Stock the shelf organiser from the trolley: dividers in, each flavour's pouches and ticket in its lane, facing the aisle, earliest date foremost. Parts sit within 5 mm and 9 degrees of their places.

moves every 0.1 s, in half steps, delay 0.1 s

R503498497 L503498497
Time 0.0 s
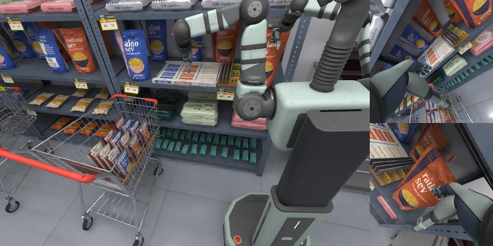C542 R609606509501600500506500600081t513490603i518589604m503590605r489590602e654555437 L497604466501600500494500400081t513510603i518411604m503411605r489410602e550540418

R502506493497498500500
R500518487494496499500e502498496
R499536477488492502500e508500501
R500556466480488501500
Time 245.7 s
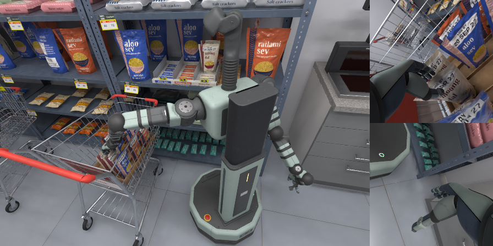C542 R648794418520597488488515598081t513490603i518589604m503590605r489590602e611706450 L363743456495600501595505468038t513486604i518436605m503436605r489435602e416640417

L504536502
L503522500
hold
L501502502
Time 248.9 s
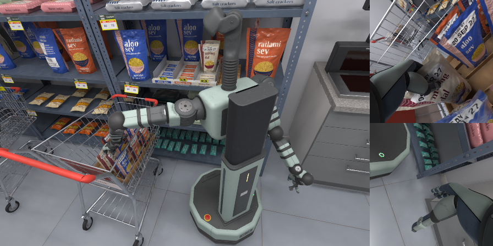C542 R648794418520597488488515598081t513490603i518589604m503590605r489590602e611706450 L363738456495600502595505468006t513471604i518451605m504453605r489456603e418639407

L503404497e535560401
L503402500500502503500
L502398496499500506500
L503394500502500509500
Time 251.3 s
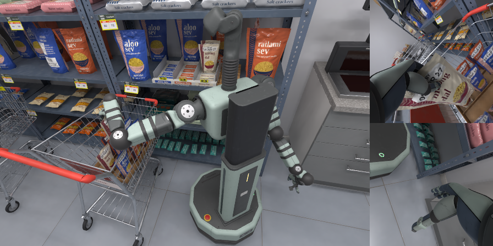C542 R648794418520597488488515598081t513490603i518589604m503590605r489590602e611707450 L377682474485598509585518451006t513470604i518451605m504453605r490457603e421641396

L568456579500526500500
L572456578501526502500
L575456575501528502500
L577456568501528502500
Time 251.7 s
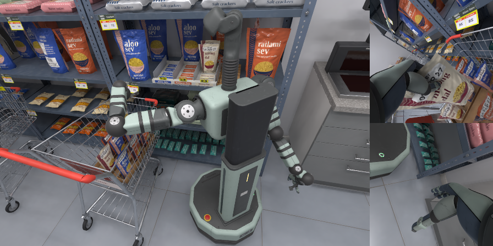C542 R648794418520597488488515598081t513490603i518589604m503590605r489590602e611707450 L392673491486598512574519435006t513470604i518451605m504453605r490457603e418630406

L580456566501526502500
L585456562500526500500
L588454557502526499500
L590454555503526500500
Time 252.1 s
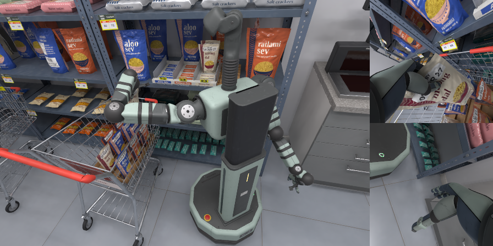C542 R648794418520597488488515598081t513490603i518589604m503590605r489590602e611707450 L409663505488598515560519422006t513470604i518451605m504453605r490457603e419619416

L590456553501526502500
L592456551501526502500
L594456547503526500500
L594456542503526500500
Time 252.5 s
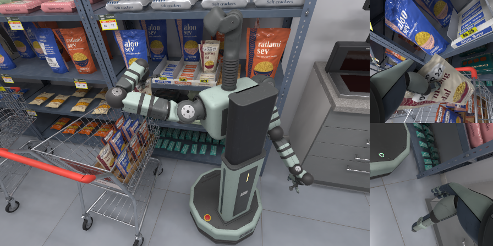C542 R648794418520597488488515598081t513490603i518589604m503590605r489590602e611707450 L425655516490598518546521413006t513470604i518451605m504453605r490457603e421611424

L594456539501526502500
L595458536500524500500e525462546
L601456534502524499500
L601458531502524499500
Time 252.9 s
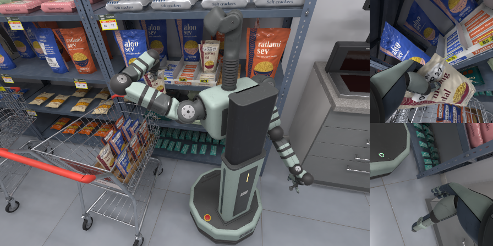C542 R648795418520597488488515598081t513490603i518589604m503590605r489590602e611706450 L448645526494598521527522406006t513470604i518451605m504453605r490457603e428599436

L600456526503524500500
L602456522503524500500
L602458520503524500500
L601458515501524502500e541470537
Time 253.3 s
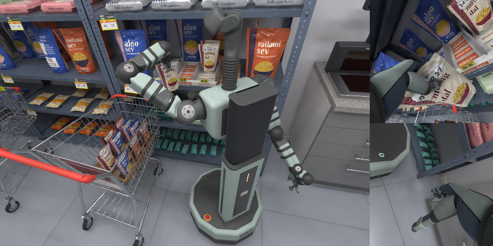C542 R648795418520597488488515598081t513490603i518589604m503590605r489590602e611706450 L470636532498597523509523403006t513470604i518451605m504453605r490457603e437591444

L603458511502524499500
L603460505502522499500
L603460505503522500500
L600462508502520499500
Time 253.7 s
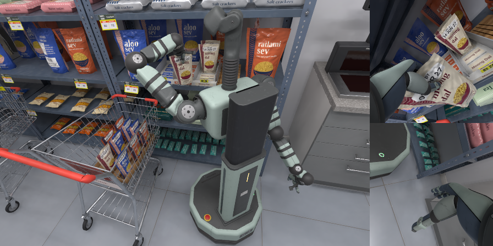C542 R648795418520597488488515598081t513490603i518589604m503590605r489590602e611706450 L492627535502597524493525403006t513470604i518451605m504453605r490457603e447585450

L592466514502518499500
L583474528502516499500e552488540
L571482542502514499500e552496548
L559494555500510500500e552502550
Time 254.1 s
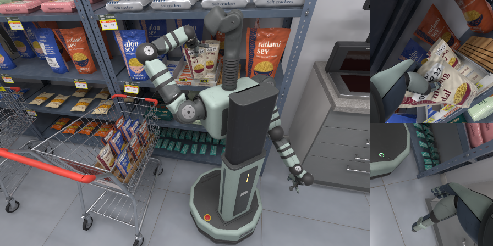C542 R648795418520597488488515598081t513490603i518589604m503590605r489590602e611706450 L511620540505597525480525405006t513470604i518451605m504453605r490457603e458581459

L547506563500506500500
L535520567
L526526569
L518532560
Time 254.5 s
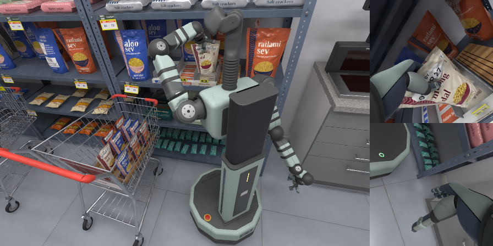C542 R648795418520597488488515598081t513490603i518589604m503590605r489590602e611706450 L521623554506597524477525406006t513470604i518451605m504453605r490457603e469584470

L514532548
L511528535
L508524525
L506516516
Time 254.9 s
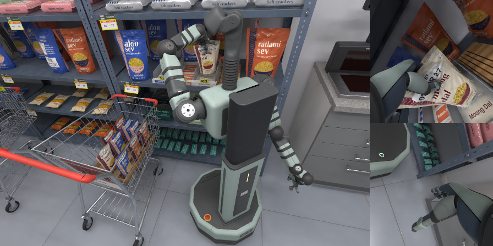C542 R648795418520597487488515598081t513490603i518589604m503590605r489590602e611706450 L524629565506597524477525406006t513470604i518451605m504453605r490457603e474588476

L503510510
hold
L499498498502500499500
hold
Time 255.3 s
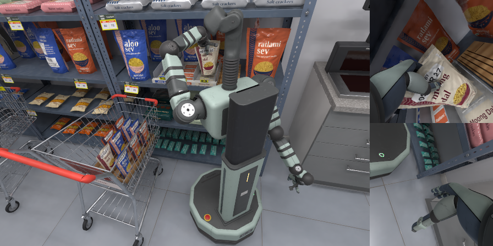C542 R648795418520597487488515598081t513490603i518589604m503590605r489590602e611706450 L525632567506597525477525406006t513470604i518451605m504453605r490457603e475589477

hold
hold
hold
L498498494
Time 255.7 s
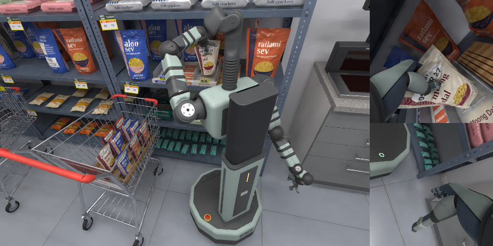C542 R648795418520597487488515598081t513490603i518589604m503590605r489590602e611706450 L525632567506597525477526406006t513470604i518451605m504453605r490457603e475589477

L496498493
hold
hold
hold
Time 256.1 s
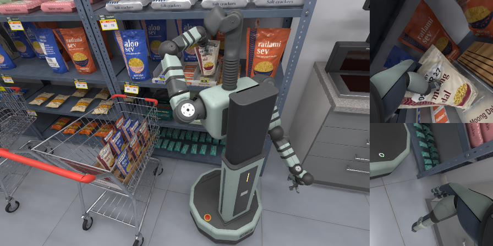C542 R648795418520597488488515598081t513490603i518589604m503590605r489590602e611706450 L525631567506597525477526406006t513470604i518451605m504453605r490457603e474589477

hold
hold
hold
L497500497500502500500
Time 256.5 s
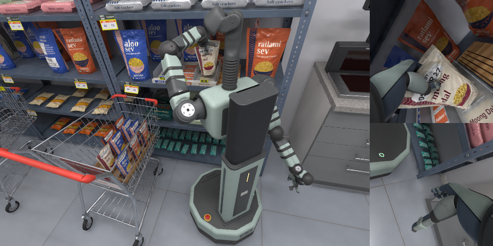C542 R648795418520597487488515598081t513490603i518589604m503590605r489590602e611706450 L525632567506597525477526406005t513470604i518451605m504453605r490457603e474589477

L497500500500504500500
L494500502500504500500
L493500504500506500500
L493502504500508500500
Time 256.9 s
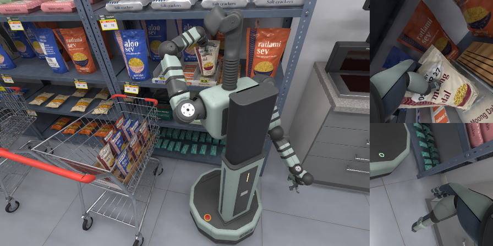C542 R648795418520597487488515598081t513490603i518589604m503590605r489590602e611706450 L524632567507597525474525407005t513470604i518451605m504453605r490457603e473590477

L492504506502510499500
L491506508502512499500
L491508508500512500500
L492510506500510500500
